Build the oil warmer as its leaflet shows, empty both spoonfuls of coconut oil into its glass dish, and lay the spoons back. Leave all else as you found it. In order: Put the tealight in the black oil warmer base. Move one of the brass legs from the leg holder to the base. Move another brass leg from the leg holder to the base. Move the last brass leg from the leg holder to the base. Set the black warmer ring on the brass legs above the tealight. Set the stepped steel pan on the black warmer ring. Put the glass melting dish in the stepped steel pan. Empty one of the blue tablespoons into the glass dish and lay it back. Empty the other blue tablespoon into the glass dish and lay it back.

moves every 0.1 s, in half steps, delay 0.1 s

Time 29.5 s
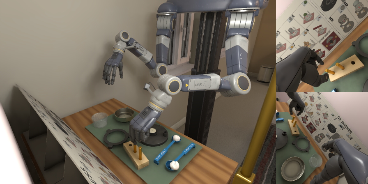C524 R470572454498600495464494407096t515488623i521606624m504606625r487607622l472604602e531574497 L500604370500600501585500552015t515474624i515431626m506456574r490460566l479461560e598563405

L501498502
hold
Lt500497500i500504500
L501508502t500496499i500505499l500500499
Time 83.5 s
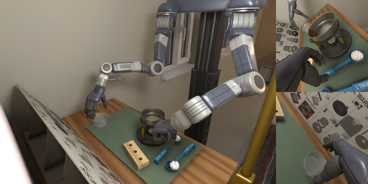C524 R446612437499600499460499409096t515488623i521606624m504606626r488606622l472603603e524570492 L526617381500600500576500435029t515475625i523431625m506431625r490460566l478461559e609562401

hold
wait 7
R498512501t500503501i500497501m500497500r500497500l500501500
R498526501
R500532503m500497500
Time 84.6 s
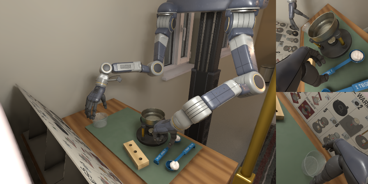C524 R445613437499600499460499409096t515489623i521605624m504606625r488606622l472602604e524570492 L526617381500600500576500435029t515475625i523431625m506431625r490460566l478461559e609562401

R501530502t500506501i500494501m500497500r500497500l500498501
R501518502t500513501i500487501m500489500r500489500l500493503
R501506502t500512500i500488500m500488500r500488500l500494503
Rt500504500i500500499m500501500r500495500l500496502
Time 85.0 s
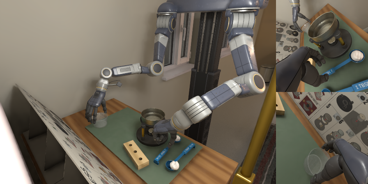C524 R445619437499600499460499409086t515497625i521597626m504599626r488599622l472599605e524570493 L526617381500600500576500435029t515475625i523431625m506431625r490460566l478461559e609562401

Rt500503501i500501501m500505500
Rt500508502i500498501m500503500
Rt500510502i500494502m500498500
Ri500493501
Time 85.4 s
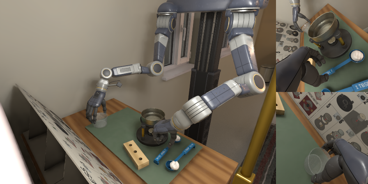C524 R445620437499600499460499409084t515499625i521598626m504599626r488594622l472595607e524570493 L526617381500600500576500435029t515475625i523431625m506431625r490460566l478461559e609562401

Ri499491501m500497500r500499500l500499501
hold
R501494502t501509500
R501488502
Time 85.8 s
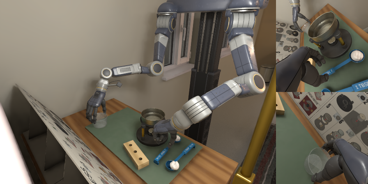C524 R445619437499600499460499409082t515500626i521597626m504597625r488594622l472594607e524570493 L526617381500600500576500435029t515475625i523431625m506431625r490460566l478461559e609562401

R501484502t501510501
R501484502t501511501i500491501m500497500r500498500l500501500
R501488502
hold
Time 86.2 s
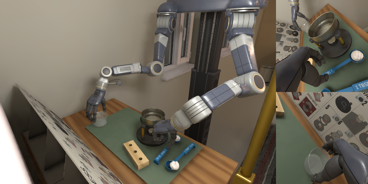C524 R445617437499600499460499409081t515500625i521596626m504597625r488593622l473593608e524570493 L526617381500600500576500435029t515475625i523431625m506431625r490460566l478461559e609562401

hold
hold
R501486502
R504470502
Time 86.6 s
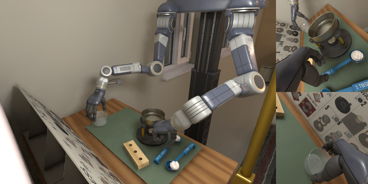C524 R445616437499600499460499409081t516500625i521596626m504596625r488592622l472594608e524570493 L526617381500600500576500435029t515475625i523431625m506431625r490460566l478461559e609562401

R510452499
R522440495e508496485
R542434488e522500486
R565436482
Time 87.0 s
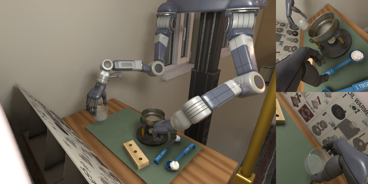C524 R448606436499600499460498409081t516500625i521596626m504596625r488592622l472594608e525570492 L526617381500600500576500435029t515475625i523431625m506431625r490460566l478461559e609562401

R583446475 L501498502
R591458471
R593466471
R593466471
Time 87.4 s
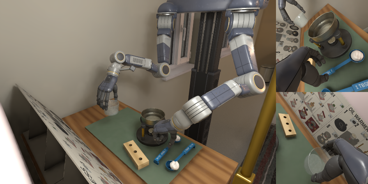C524 R466595430499600499459498409081t516500625i521596626m504596625r488592622l472594608e534572493 L526617381500600500576500435029t515475625i523431625m506431625r490460566l478461559e609562401

R593464471
R593466471t499511501
R593466471
R593466471e530498496
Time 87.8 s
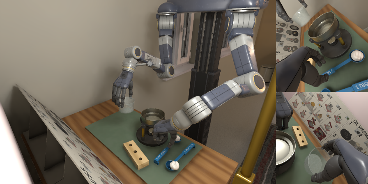C524 R487588423499600499459499409081t515500625i521596626m504596625r488592622l472594608e542575496 L526617381500600500576500435029t515475625i523431625m506431625r490460566l478461559e609562401

R593464471
R593466471
R589480472
R583500475
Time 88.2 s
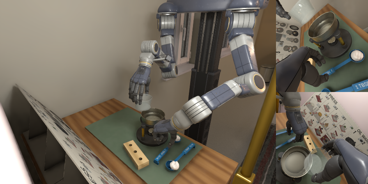C524 R507581416499600499459498409081t515500625i521596626m504596625r488592622l472594608e548575496 L526617381500600500576501435029t515475625i523431625m506431625r490460566l478461559e609562401

R555530485
R523552496t501511501
R504550502
R500534503
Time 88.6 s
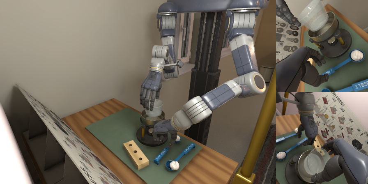C524 R517589413499600499460499409081t515500625i521596626m504596625r488592622l472594608e551576500 L526617381500600500576501435029t515475625i523431625m506431625r490460566l478461559e609562401

R500516503
hold
hold
hold
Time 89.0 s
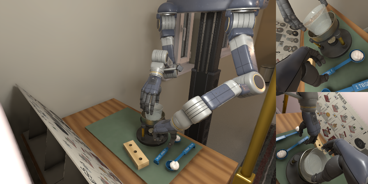C524 R517592413499600499460499409081t515500625i521596626m504596625r488592622l472594608e551577502 L526617381500600500576500435029t515475625i523431625m506431625r490460566l478461559e609562401

hold
hold
hold
R498496504
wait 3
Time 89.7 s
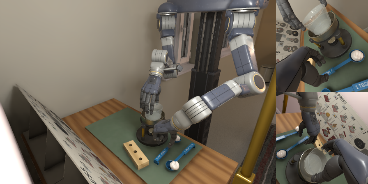C524 R517592413499600499460499409081t515500625i521596626m504596625r488592622l472594608e551577502 L526617381500600500576501435029t515475625i523431625m506431625r490460566l478461559e609562401

R503506503501500502500
R504514505500500503500
R504518505500500503500t502511501i499491501m501498500
R501516504
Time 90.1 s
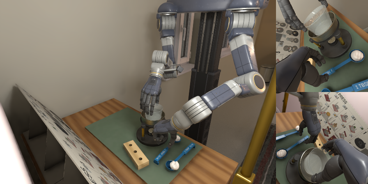C524 R517593413498600499460499409081t515500625i521596626m504596625r488592622l472594608e551577503 L526617381500600500576501435029t515475625i523431625m506431625r490460566l478461559e609562401

R500514503
R500514503t500508501i499493501
R501510504t500503500i500498500m500499500
R503504503t500499500i500501500m500501500r500501500l500501500
